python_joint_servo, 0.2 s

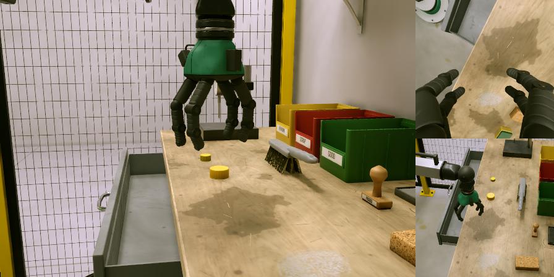R joints -38 179 193 0 -90 -38, 717 527 1059, 0 0 -100, 24 97 -1, 83, tips 18 -53 147, 18 46 147, -18 46 147, -18 -46 147. Torso joints 975. Camera 1072 27 1178, -58 79 -20, 81 59 0
arm.servo_j([-0.669, 0.179, 0.193, -0.001, -1.577, -0.663])
arm.gripper.move(0.083)
arm.move_thumb(0.018, -0.053, 0.147)
arm.move_index(0.018, 0.046, 0.147)
arm.move_middle(-0.018, 0.046, 0.147)
arm.move_ring(-0.018, -0.046, 0.147)
torso.move(0.975)

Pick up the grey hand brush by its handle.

arm.servo_j([-0.715, 0.196, 0.210, -0.002, -1.568, -0.530])
arm.gripper.move(0.067)
arm.move_thumb(0.018, -0.045, 0.147)
arm.move_index(0.018, 0.034, 0.147)
arm.move_middle(-0.018, 0.034, 0.147)
arm.move_ring(-0.018, -0.034, 0.147)
